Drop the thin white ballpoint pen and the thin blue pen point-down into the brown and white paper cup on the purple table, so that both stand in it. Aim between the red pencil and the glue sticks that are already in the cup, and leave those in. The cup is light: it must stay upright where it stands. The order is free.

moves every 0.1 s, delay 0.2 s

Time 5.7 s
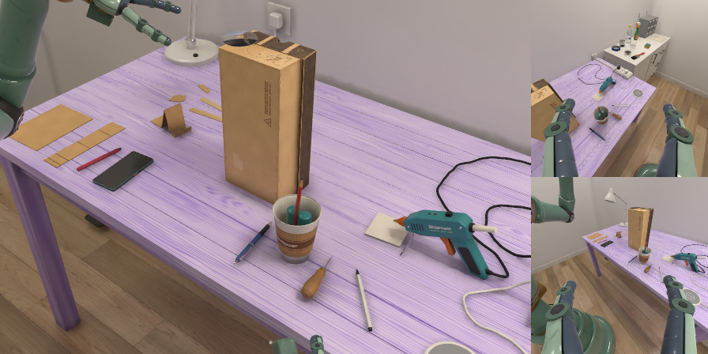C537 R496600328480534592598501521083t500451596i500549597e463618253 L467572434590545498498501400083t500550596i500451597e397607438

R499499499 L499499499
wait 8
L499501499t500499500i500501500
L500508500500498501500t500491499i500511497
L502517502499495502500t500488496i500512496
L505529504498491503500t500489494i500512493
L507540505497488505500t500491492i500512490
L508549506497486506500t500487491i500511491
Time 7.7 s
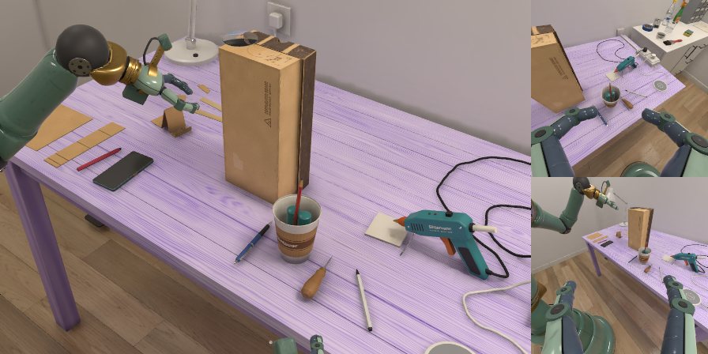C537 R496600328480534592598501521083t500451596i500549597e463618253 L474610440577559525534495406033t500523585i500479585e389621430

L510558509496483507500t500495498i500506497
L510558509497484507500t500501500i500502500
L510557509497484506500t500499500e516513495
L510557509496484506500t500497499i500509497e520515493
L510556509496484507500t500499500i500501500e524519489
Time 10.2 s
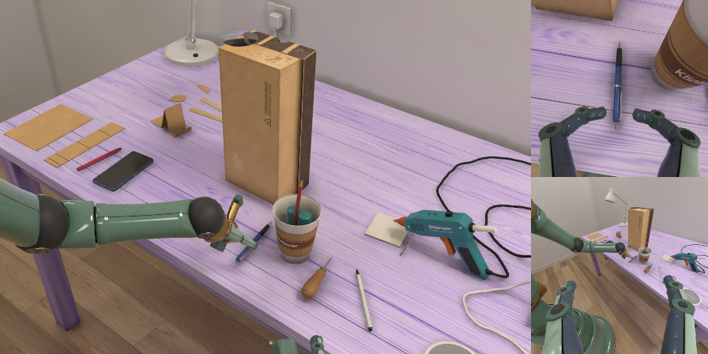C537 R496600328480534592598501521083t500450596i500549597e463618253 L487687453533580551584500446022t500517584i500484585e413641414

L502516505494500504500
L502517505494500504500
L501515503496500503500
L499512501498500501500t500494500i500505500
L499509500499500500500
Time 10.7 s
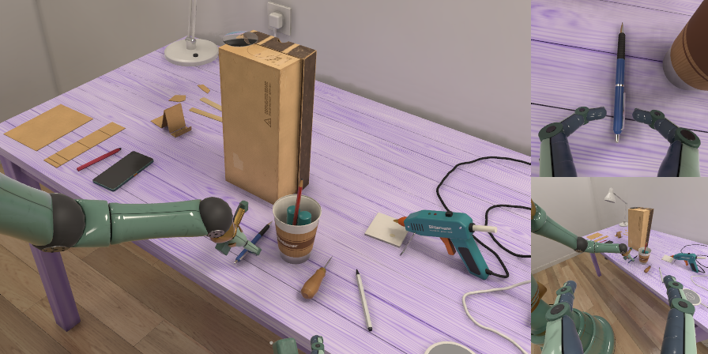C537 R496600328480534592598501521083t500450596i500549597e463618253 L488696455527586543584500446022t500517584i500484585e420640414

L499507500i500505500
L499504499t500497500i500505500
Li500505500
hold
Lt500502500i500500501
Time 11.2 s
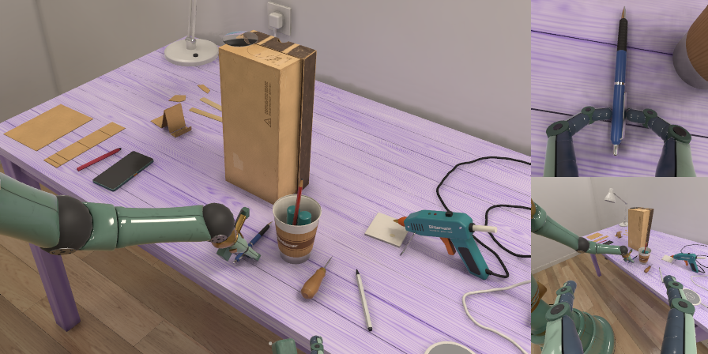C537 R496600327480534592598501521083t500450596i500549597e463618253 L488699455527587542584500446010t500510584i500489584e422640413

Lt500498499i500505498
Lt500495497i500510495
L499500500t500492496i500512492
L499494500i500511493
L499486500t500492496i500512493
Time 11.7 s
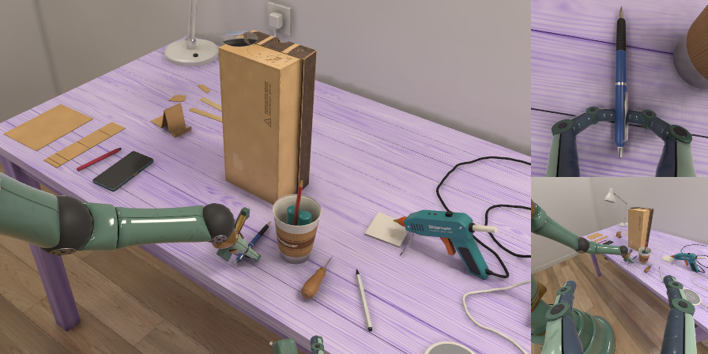C537 R496600327480534592598501521083t500450596i500549597e463618253 L488699455527587542584500446006t500509583i500493583e422640413

L499475500501501501500t500495498i500508496
L500467499502504503500t500498499i500505498
L502458498505508507500e494488515
L503451498508512510500
L504445498509515512500t500497499
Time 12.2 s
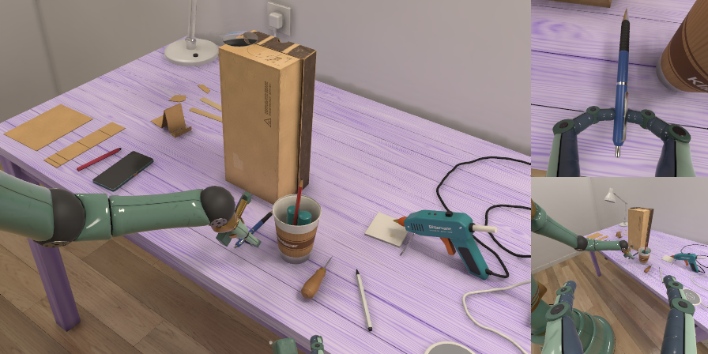C537 R496600328480534592598501521083t500450596i500549597e463618253 L489685455525586544580507441006t500509583i500493584e418637418

L505442498510517514500
L505441498511519516500
L505441497512520517500e511474519
L505445497514522518500
L505452497515525520500
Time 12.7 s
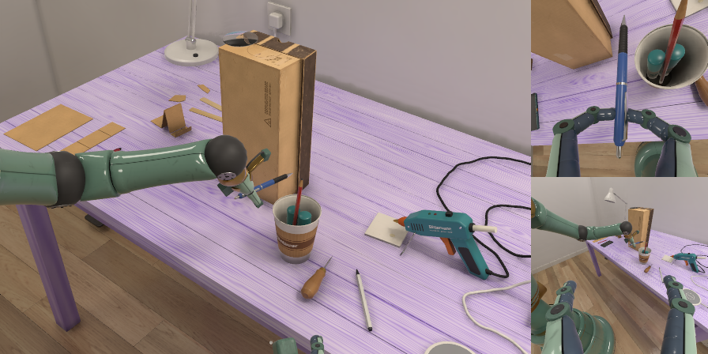C537 R496600328480534592598501521083t500450596i500549597e463618253 L492654454519582554551539423006t500509584i500493584e421626428

L504462497515526521500
L504470498516526521500
L504478498516526521500
L503485497516526522500
L503490497516526522500
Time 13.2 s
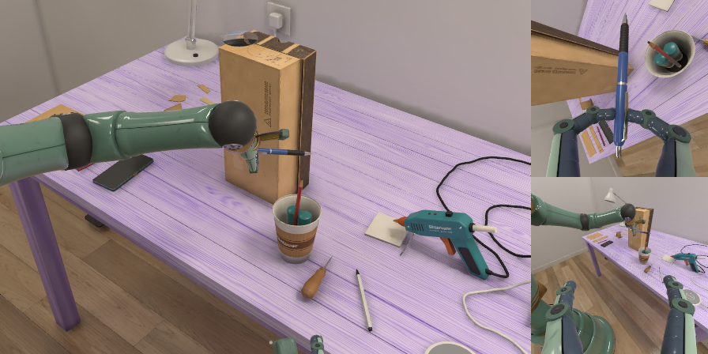C537 R496600328480534592598501521083t500450596i500549597e463618253 L495634453519570569491571430006t500509584i500493584e425615433

L502494498516526521500
L502497498516526521500
L502500498516526522500
L502502498516527522500
L502504498516527522500
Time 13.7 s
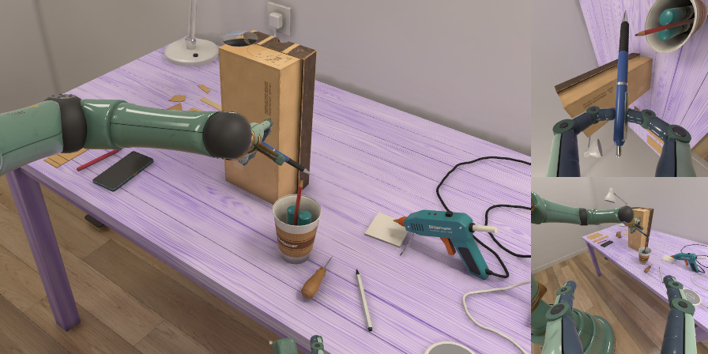C537 R496600328480534592598501521083t500450596i500549597e463618253 L497632452530556577435571473006t500509584i500493584e423610436

L502505499516526521500
L502505499516526521500
L502504500516527522500
L503505500515526522500
L504506501514524520500
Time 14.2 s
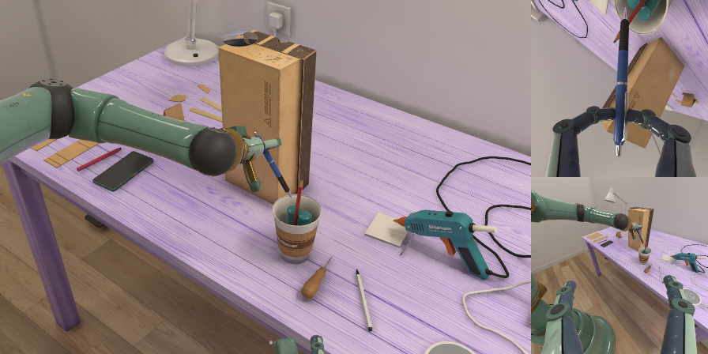C537 R496600328480534592598501521083t500450596i500549597e463618253 L499634452548548574413538532006t500509584i500493584e418605439

L505506503513522517500
L506507506508514511500
L506506509504505504500
L503504505501501501500
L500501501t500496498i500506497
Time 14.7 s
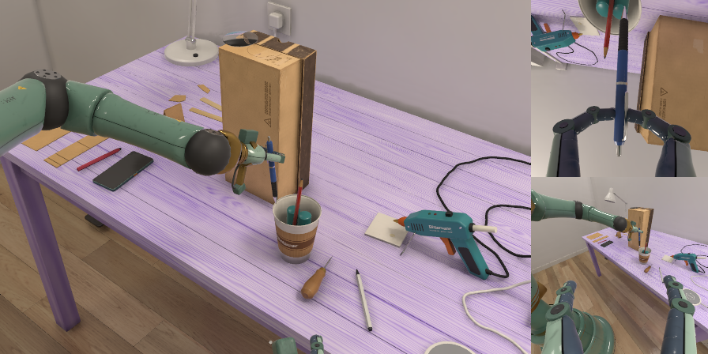C537 R496600328480534592598501521083t500450596i500549597e463618253 L503638455558548566422507563006t500509584i500493584e417604439

hold
hold
L500500500500507499500
L501502500500514499500i500505498
L501507501501516499500t500497499i500504498
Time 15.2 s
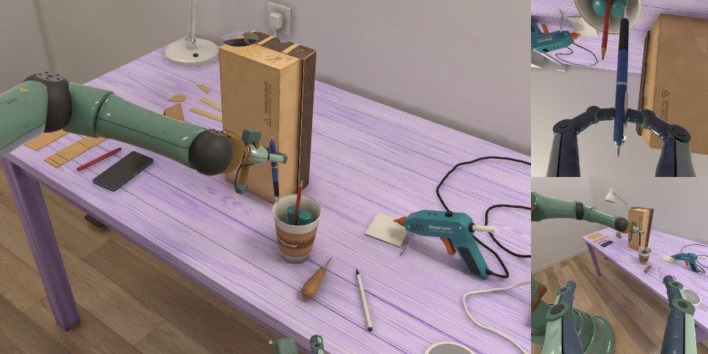C537 R496600328480534592598501521083t500450596i500549597e463618253 L503639455561548564425507566006t500509584i500492584e417603439

L501514501501515499500t500498499
L501521500500509500500i500504498
L502526499
L502528499
L501528499
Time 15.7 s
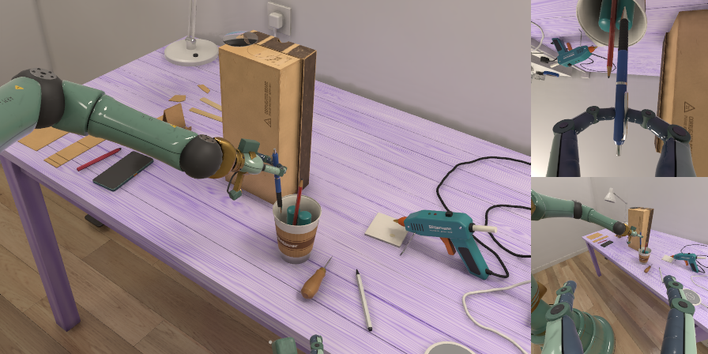C537 R496600328480534592598501521083t500450596i500549597e463618253 L505649456573547550440507580006t500509584i500492584e415605439

L501526499e509515493
L501524499
L501519499
L500516499
L500513500
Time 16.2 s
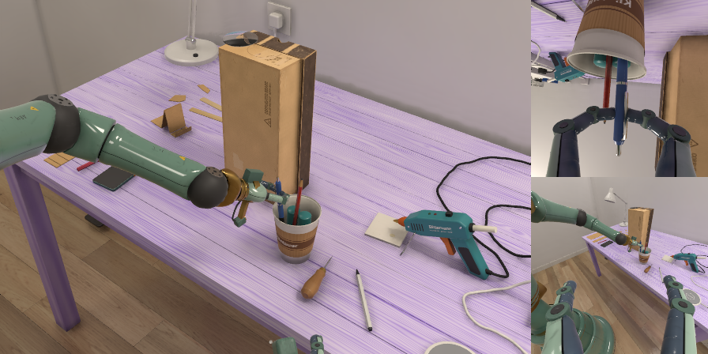C537 R496600328480534592598501521083t500450596i500549597e462618253 L506663456572547550440507580006t500509584i500492584e419613436

L500511500t500498499i500503499
L500506499t500499500i500501500
Lt500501500i500499500
L499499499t500503500i500497500
Lt500505500i500495500
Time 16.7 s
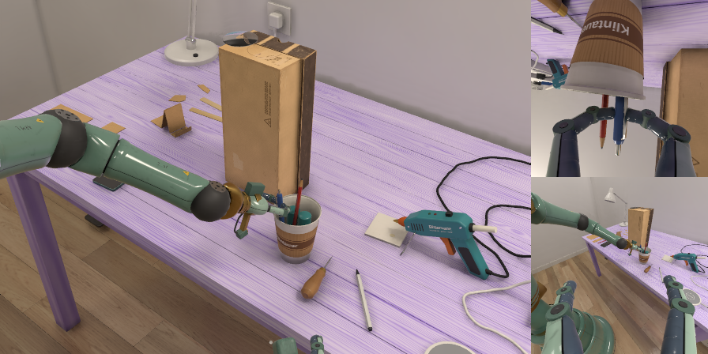C537 R496600328480534592598501521083t500450596i500549597e462618253 L507668456572547550440507580007t500510584i500491585e420616434

Lt500509500i500491500
Lt500506501i500493500
Lt500503500
hold
hold
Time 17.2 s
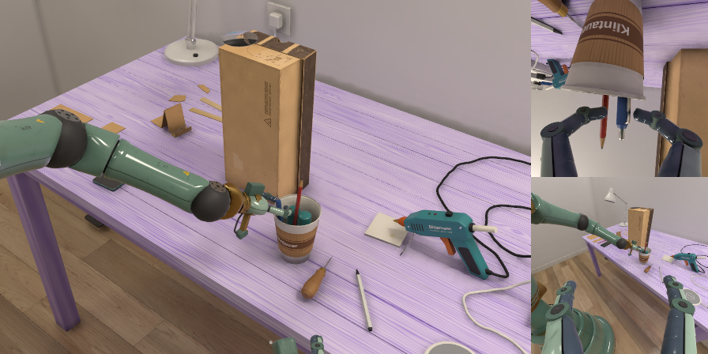C537 R496600328480534592598501521083t500450596i500549597e462618253 L507668456572547550440507580024t500518585i500483585e420616434

hold
hold
L498489499t500501500i500499500
L498478498
L499469495
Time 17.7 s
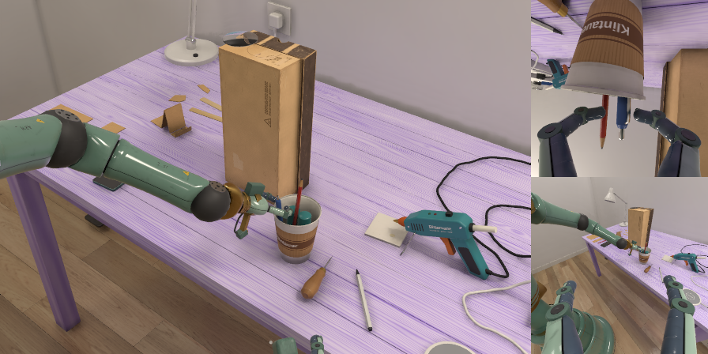C537 R496600328480534592598501521083t500450596i500549597e462618253 L506666456572547550440508580024t500518584i500483585e420615434

L503465490499498501500
L513466479496494504500
L524468467493491507500
L531471459491490509500
L533474456491489510500
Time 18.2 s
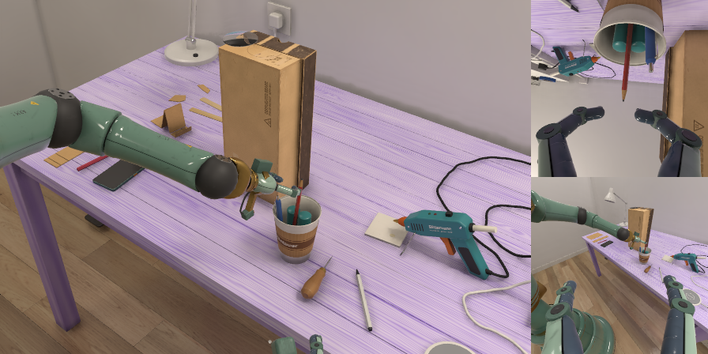C537 R496600328480534592598501521083t500450596i500549597e462618253 L512649447565554553433508574026t500519584i500482585e424610436

L532476457491488510500
L531476459491488509500
L529477461492489509500e552491465
L527479463492490509500
L525480466493491507500
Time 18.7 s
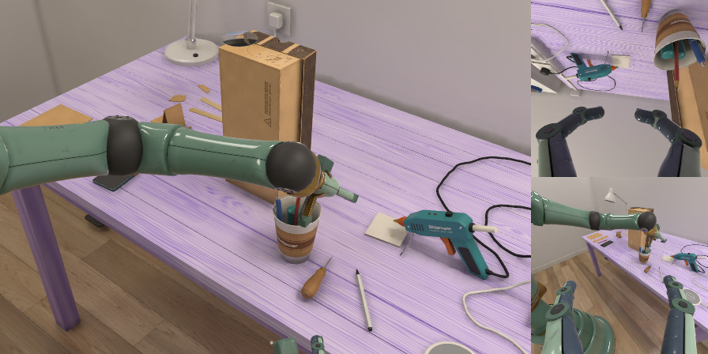C537 R496600328480534592598501521083t500450596i500549597e462618253 L529637424542573554418505557026t500519584i500482585e451611420

L522482470494492506500
L516487478495494505500
L509491486497496503500
L503495493
hold
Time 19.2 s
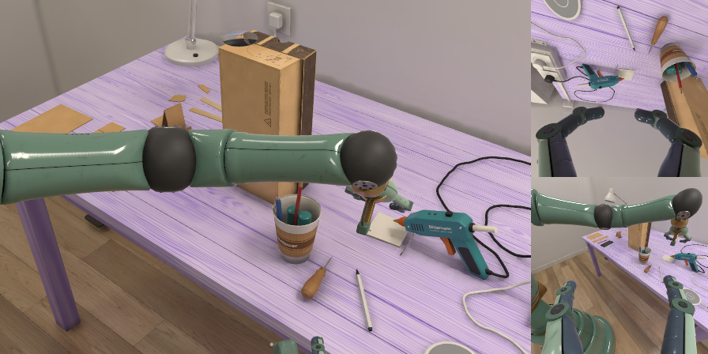C537 R496600327480534592598501521083t500450596i500549597e462618252 L540629409526582550411501545026t500519584i500482585e467603402

L498499501500500500500
hold
R499500500
R499502500 L499502500
R498507500e501509503 L499507500e503508496
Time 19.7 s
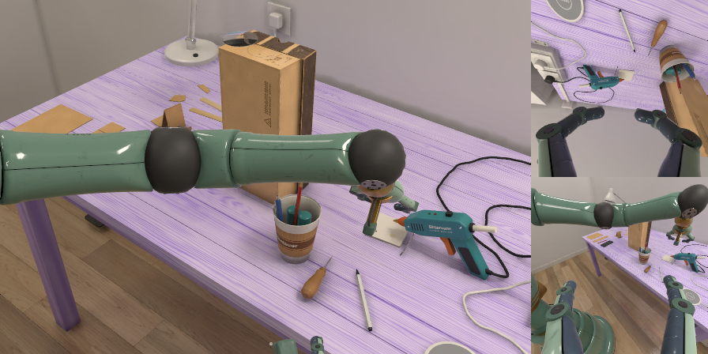C537 R496600327480534592598501521083t500450596i500549597e462618252 L540629409526583550411500545026t500519584i500482585e467602401

R498512500e502516503 L498512500e503516496
R499516500e503520503 L498517500e503521497
R499520500e502522503 L498520500e503523497
R499524500e500524502 L498524500e502525497
R499522500e501522502 L498522500500500500500e503522497
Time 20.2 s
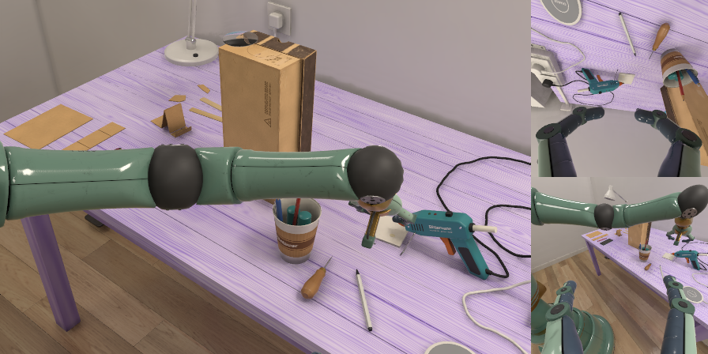C537 R496608327480534592598501521083t500450596i500549597e462626253 L540637409526583550411500545026t500519584i500482585e467612401

R499518501e502520502 L498519500e503520498
R498516501e503519501 L498517500e503519498
R498518500e502520501 L498518500e503520498
R499518500e502520501 L499517500e503520498
R499517500e503520501 L499517500e503520499
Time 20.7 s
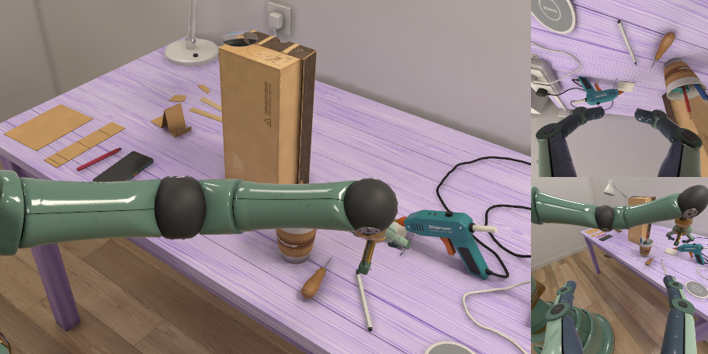C537 R496620327480534592598501521083t500450596i500549597e462638253 L540649409525583550411500545026t500519584i500482585e468624401

R499518500e503521501 L498518500e503522499
R499519500e503521501 L498519500e503522499
R499520500e502522501 L498520500e503522499
R499519500e502521501 L498518500e503521499
R498518500e503520501 L499517500e503520499
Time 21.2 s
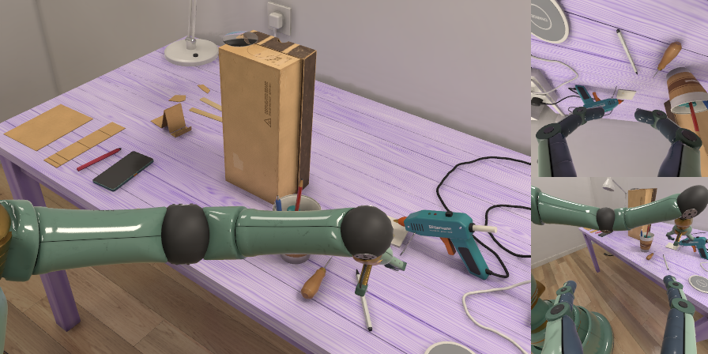C537 R496631327480534592598501520083t500450596i500549597e463649253 L540659409525583550411500545026t500519584i500482585e468637402

R498518500e503521501 L499519500500500500500e503521499
R499520500e503522501 L498520500e503523499
R499520500e503522501 L498520501e503523499
R499519500e503521501 L499519500e503522499
R499518500e503520501 L499518500e503522499
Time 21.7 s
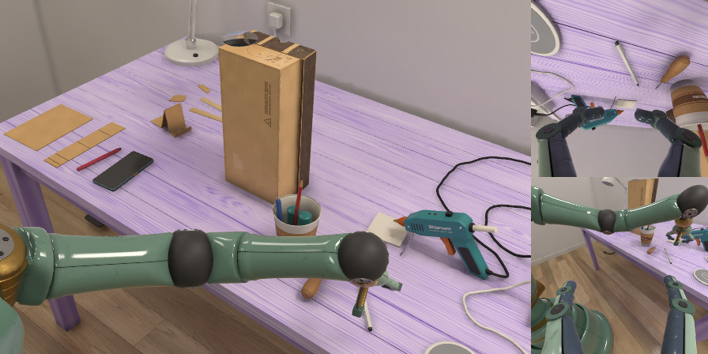C537 R496642327480534592598501521083t500450596i500549597e464661253 L540670409525583550411500545026t500519584i500482585e469649402

R498518500e503520501 L498517500e503522500
R498518500e503520500 L498517500e503522500
R499519500e503521500 L498519500e503523500
R499519500e504521501 L499519500e503523499
R498516500e504520501 L499516500e504522499
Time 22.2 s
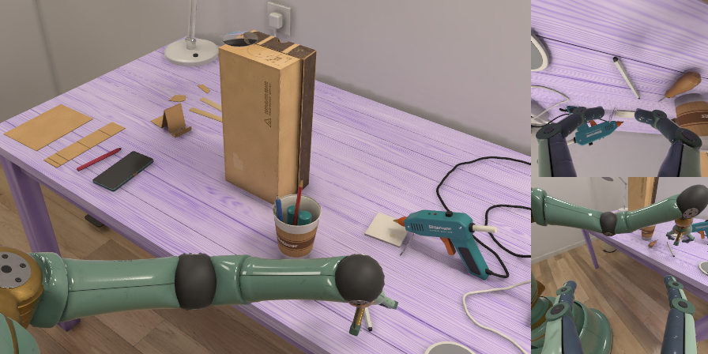C537 R496652327480534592598501521083t500450596i500549597e465672252 L540681409525583550411500545026t500519584i500482585e470662403

R498511500e506517501 L498511500e504520500
R499506500e505511501 L498505500e503513499
hold
R498500500
hold
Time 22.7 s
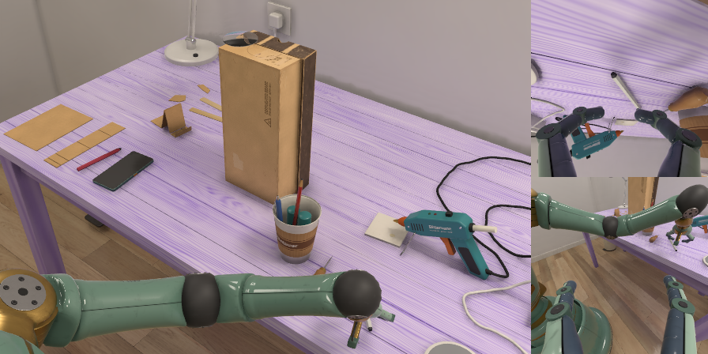C537 R496658327480534592598501521083t500450596i500549597e467679252 L540686409525583550411500545026t500519584i500482585e471671403

hold
hold
hold
hold
hold
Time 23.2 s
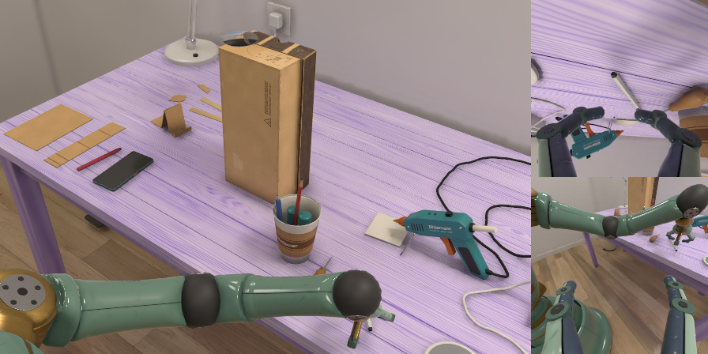C537 R496658327480534592598501521083t500450596i500549597e467679252 L540686409525583550411500545026t500519584i500482585e471671403

hold
hold
hold
L500506505497500501500
L502514510495500502500
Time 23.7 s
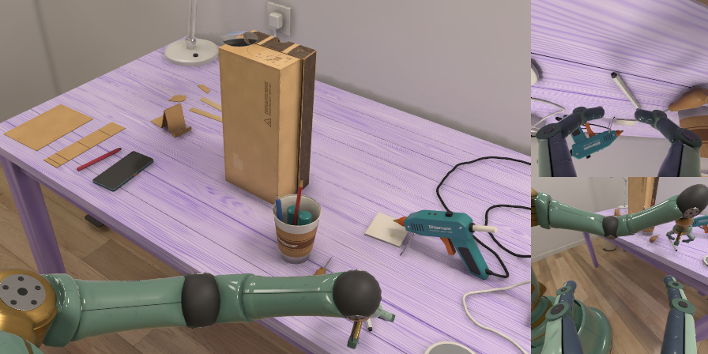C537 R496658327480534592598501521083t500450596i500549597e467679252 L540686409525583550411500545026t500519584i500482585e471671403

L503519512494500502500
L503520512493500503500
L502518509495500502500
L501514506497500501500t500494500i500505500
L500511502
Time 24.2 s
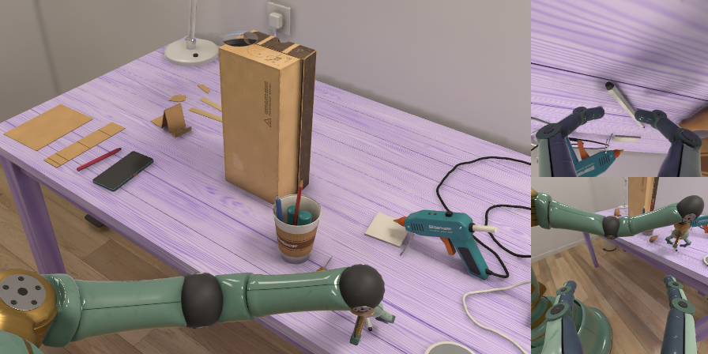C537 R496658327480534592598501521083t500450596i500549597e467679252 L542696414521589541411500545026t500519584i500482585e471671403

L499509500i500505500
Li500505500
Li500505500
Lt500499501
Lt500498501i500504501
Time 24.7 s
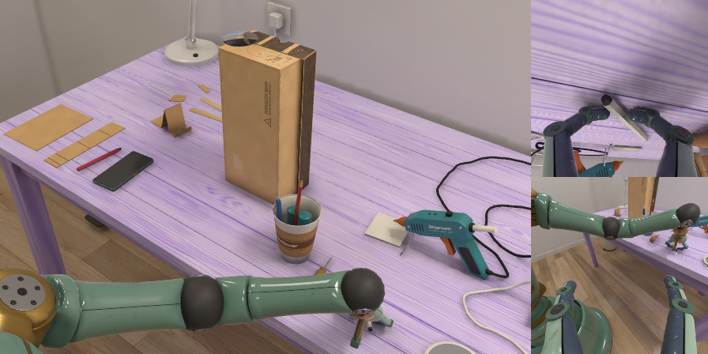C537 R495658327480534592598501521083t500450596i500549597e467679252 L542699415521589540411501545014t500513583i500488584e471672402

Lt500497501i500504501
Lt500497501i500504501
Lt500497501i500504501
R499499501 Lt500501500i500501500
Lt500498499i500505497
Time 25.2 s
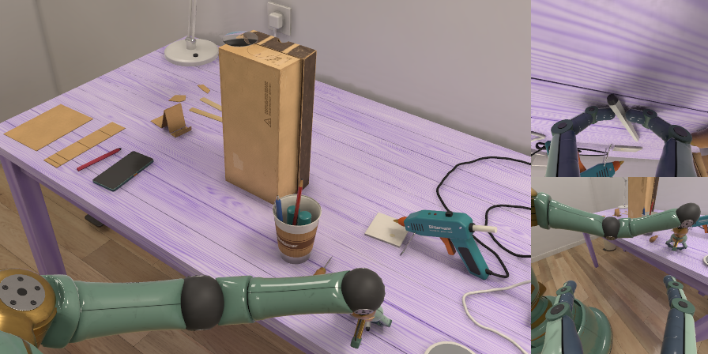C537 R496658327480534592598501521083t500450596i500549597e467679252 L542699415521589540411501545008t500510584i500492584e471672402

Lt500495497i500510494
Lt500492496i500512492
L498495500i500510494
L498488500i500511494
L498477501498498498500i500510495
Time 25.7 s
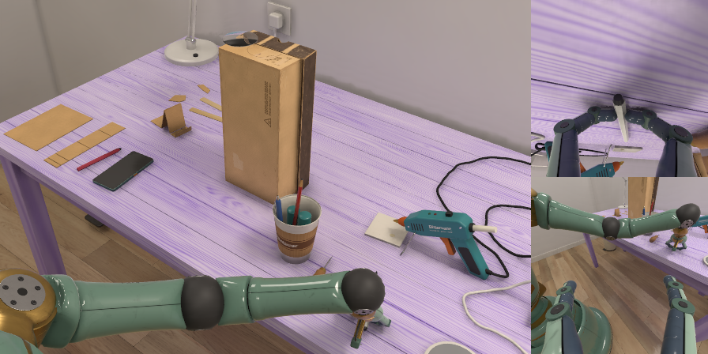C537 R496658327480534592598501521083t500450596i500549597e467679252 L542699415521589540411500545005t500510583i500494583e471671402

L497469501496495494500t500496498i500506498
L495462503491491488500t500497498i500504499
L493458505486486482500
L491455506483483477500i500504498
L490454506481482475500t500495498i500506497
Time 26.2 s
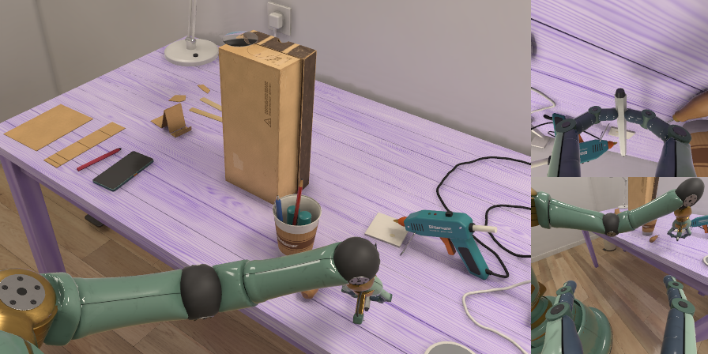C537 R496658327480534592598501521083t500450596i500549597e467679252 L541682416531590531407521531005t500509584i500494584e470669407

L490454507481481474500
L490456507481481475500
L490460507480481475500
L489464508480481474500
L487468509481481474500
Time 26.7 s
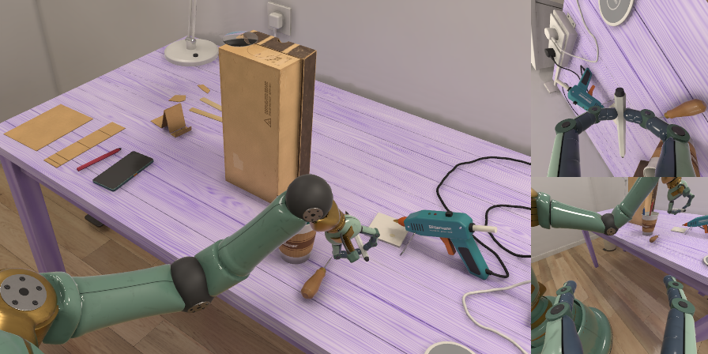C537 R496658327480534592598501521083t500450596i500549597e467679252 L537657420563576516426565483004t500509584i500494585e467671411

L485471510481481475500
L484475511481481475500
L483479512481481475500
L481483513481481474500
L480487515481480474500
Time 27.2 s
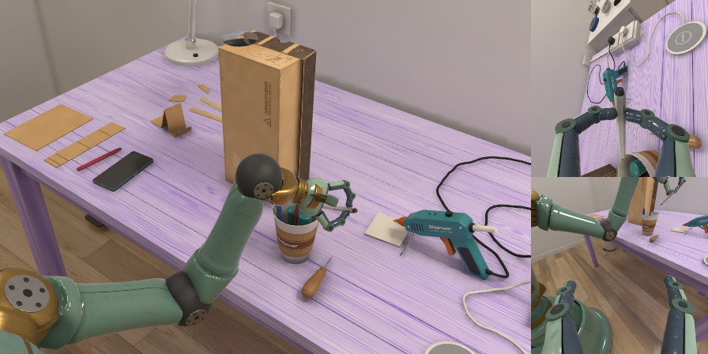C537 R496658327480534592598501521083t500450596i500549597e467679252 L530642426587546520476573436004t500509584i500494585e465678407

L479491516480480475500
L479493516480481475500
L479494517481481474500
L480495517482481475500
L483497517483483477500
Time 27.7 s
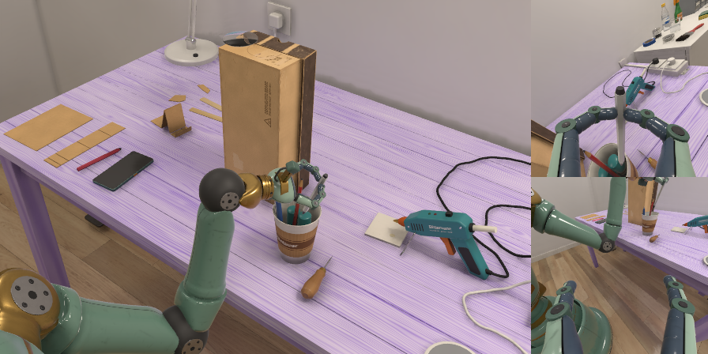C537 R496658327480534592598501521083t500450596i500549597e467679252 L519637436590514542534540415004t500509584i500494585e463687397

L487500517486486481500
L495503515491491489500
L503505512497496496500
L503504507
L500501503500500500500
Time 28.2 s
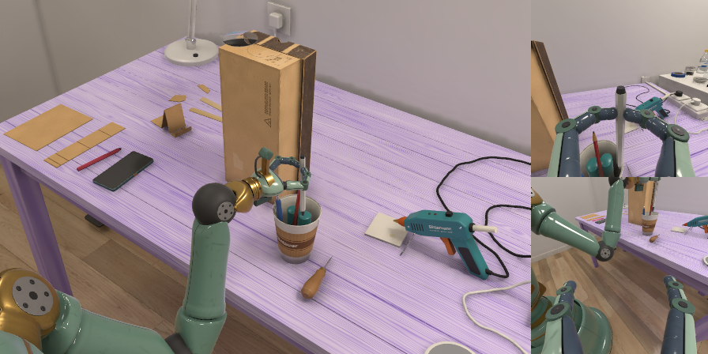C537 R496658327480534592598501521083t500450596i500549597e467679252 L515637444581502559559509420004t500509584i500494585e464689388

hold
hold
L500500500499493501500
L501502501499485502500t500497498i500505497
L501507501499483503500
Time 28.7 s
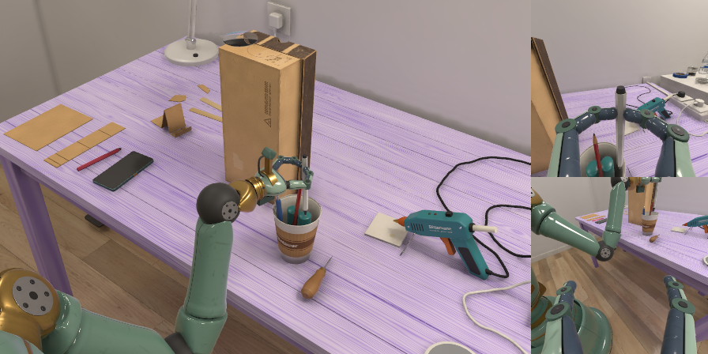C537 R495658327480534592598501521083t500450596i500549597e467679252 L515638445578502563562509422004t500509584i500494585e465689387

L500513502499484503500t500498498
L499520503499490501500i500504498
L498527503t500498499
L498530503
L498530503
